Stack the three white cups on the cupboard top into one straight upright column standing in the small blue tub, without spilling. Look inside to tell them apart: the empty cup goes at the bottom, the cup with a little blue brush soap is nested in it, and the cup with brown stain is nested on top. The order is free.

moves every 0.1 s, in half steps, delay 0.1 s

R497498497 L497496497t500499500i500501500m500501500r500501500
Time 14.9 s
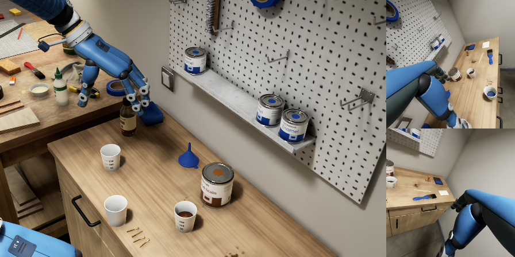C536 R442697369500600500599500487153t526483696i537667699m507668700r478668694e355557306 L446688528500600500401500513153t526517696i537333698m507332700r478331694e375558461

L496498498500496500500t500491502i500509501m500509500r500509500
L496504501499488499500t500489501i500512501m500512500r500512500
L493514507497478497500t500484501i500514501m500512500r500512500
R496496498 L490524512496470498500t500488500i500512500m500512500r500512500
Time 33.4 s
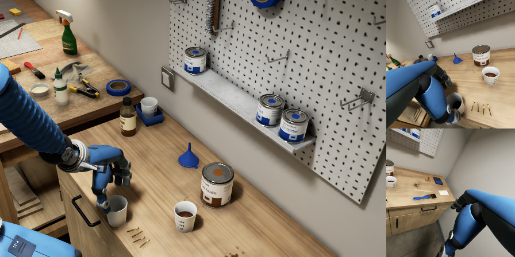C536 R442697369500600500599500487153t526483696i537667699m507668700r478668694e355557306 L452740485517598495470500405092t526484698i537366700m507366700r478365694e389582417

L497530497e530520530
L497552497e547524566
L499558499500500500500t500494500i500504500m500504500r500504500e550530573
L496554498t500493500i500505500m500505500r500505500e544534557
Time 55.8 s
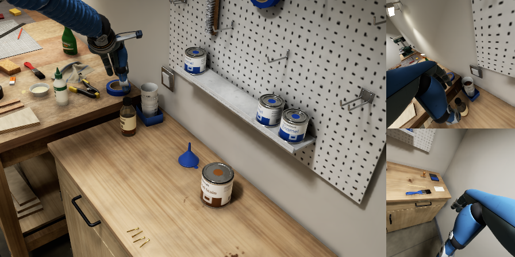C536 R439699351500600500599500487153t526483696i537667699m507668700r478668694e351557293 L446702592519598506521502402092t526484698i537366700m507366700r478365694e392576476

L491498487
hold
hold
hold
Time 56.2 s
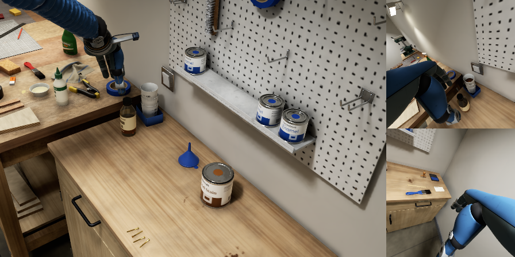C536 R439699351500600500599500487153t526483696i537667699m507668700r478668694e351557293 L443702589517598505522501402092t526484698i537366700m507366700r478365694e391574473

hold
hold
hold
hold
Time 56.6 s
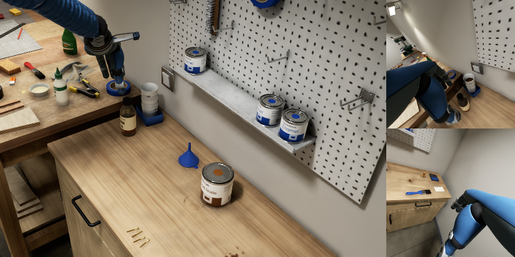C536 R439699351500600500599500487153t526483696i537667699m507668700r478668694e351557293 L443702588517598504522501402092t526484698i537366700m507366700r478365694e391574474

hold
hold
hold
hold
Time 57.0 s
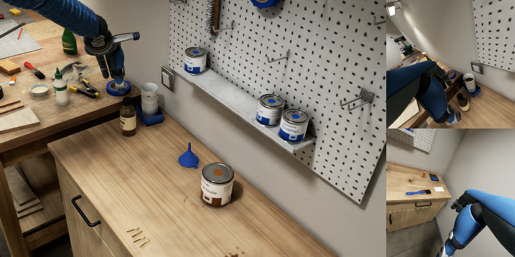C536 R439699351500600500599500487153t526483696i537667699m507668700r478668694e351557293 L444702588517598504522500402092t526484698i537366700m507366700r478365694e391574474

hold
hold
hold
hold
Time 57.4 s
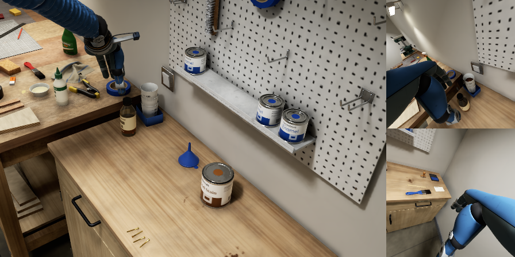C536 R439699351500600500599500487153t526483696i537667699m507668700r478668694e351557293 L443702588517598504522500402092t526484698i537366700m507366700r478365694e391574474

hold
hold
hold
hold
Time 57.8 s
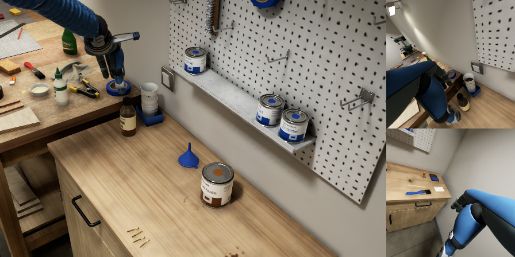C536 R439699351500600500599500487153t526483696i537667699m507668700r478668694e351557293 L443702588517598504522500402092t526484698i537366700m507366700r478365694e391574474

done
